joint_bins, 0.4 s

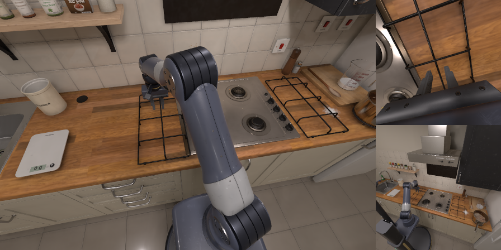R joints -19 50 60 0 70 20, 594 186 104, 0 0 -100, 1 100 0, 32. Torso joints 566. Base. Head -10 52. Camera 16 141 675, 61 -11 -79, -17 -99 0

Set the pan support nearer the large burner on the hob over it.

130 135 132 128 117 126 74 128 128 128 128 128 128
